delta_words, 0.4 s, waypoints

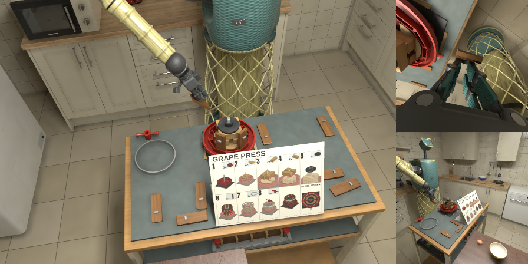R -68 1064 1139, 39 91 14, -33 0 94, 15. Base. Camera 2110, -6 76 65, 100 8 0

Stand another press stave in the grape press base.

R right 31 up 11 away 3 tipnear 6 ccw 23 tipleft 10 close 8 B500500500
